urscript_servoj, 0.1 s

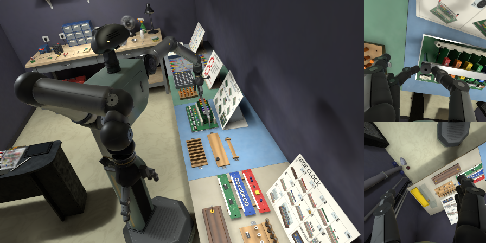R joints -7 140 1 93 -77 49 13, 429 -522 585, 0 0 -100, 0 100 0, 126, tips 0 -75 145, 23 74 147, 0 74 147, -23 74 147. L joints 16 93 -77 61 -33 29 -161, 181 799 129, 1 0 -100, 57 -82 1, 24, tips 0 22 145, 23 -78 145, 0 -19 146, -23 -77 145. Torso joints 934. Base. Camera 789 -895 1188, -35 73 -59, 93 34 -13
servoj([-0.1183, 2.4359, 0.0201, 1.6257, -1.3480, 0.8477, 0.2199]) # right
rq_move(0) # right
set_thumb([0.000, -0.075, 0.145]) # right
set_index([0.023, 0.074, 0.147]) # right
set_middle([0.000, 0.074, 0.147]) # right
set_ring([-0.023, 0.074, 0.147]) # right
servoj([0.2798, 1.6317, -1.3483, 1.0563, -0.5690, 0.5067, -2.8145]) # left
rq_move(207) # left
set_thumb([0.000, 0.022, 0.145]) # left
set_index([0.023, -0.078, 0.145]) # left
set_middle([0.000, -0.019, 0.146]) # left
set_ring([-0.023, -0.077, 0.145]) # left
set_torso([0.934])
set_base([0.000, 0.000, 0.0000])

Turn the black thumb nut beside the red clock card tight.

servoj([0.2945, 1.6342, -1.3594, 1.0600, -0.5731, 0.5028, -2.5544]) # left
rq_move(202) # left
set_thumb([0.000, 0.023, 0.145]) # left
set_middle([0.000, -0.021, 0.146]) # left
set_ring([-0.023, -0.078, 0.145]) # left
set_base([0.000, 0.000, 0.0004])
